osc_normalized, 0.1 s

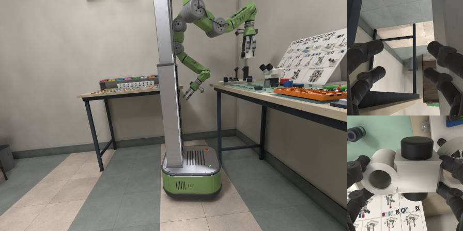R 443 33 1045, 0 0 -100, 3 100 0, 76, tips 20 -47 147, 18 45 147, -18 45 147, -18 -45 147. L -11 205 731, -67 7 -74, -11 -99 0, 50, tips 18 33 147, 18 -33 147, -18 -33 147, -18 33 147. Base. Camera 47 -1208 943, -13 96 -26, 99 11 -8

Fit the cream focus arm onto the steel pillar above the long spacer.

[0.007, 0.084, 0.095, -0.004, -0.007, 0.311, 0.03, 0.000, 0.000, 0.000, 0.000, 0.000, 0.000, 0.000, 0.000, 0.000, 0.000, 0.000, 0.000, 0.000, 0.000, 0.000, 0.000, 0.000, 0.000, 0.20, 0.000, 0.000, 0.000, 0.000, 0.000, 0.000, 0.000, 0.000, 0.000, 0.000, 0.000, 0.000, 0.000, 0.000, 0.000]
